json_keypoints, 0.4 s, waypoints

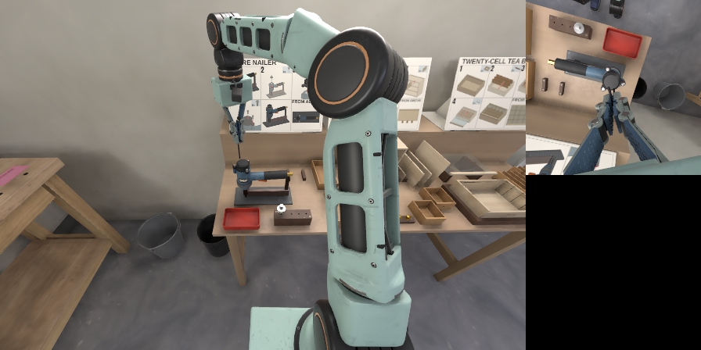R 535 227 1129, -1 -1 -100, -52 85 0, 3. Base. Camera 2 136 1472, 72 1 -70, 2 -100 0
{"arm": {"points": [536.0, 228.3, 1248.9, 541.0, 217.7, 1128.9, 529.1, 237.1, 1128.9]}, "base": [0.0, 0.0, 0.000]}

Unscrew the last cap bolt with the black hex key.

{"arm": {"points": [545.0, 218.1, 1249.7, 540.0, 208.0, 1129.8, 547.2, 226.7, 1129.6]}, "base": [0.0, 0.1, 0.000]}
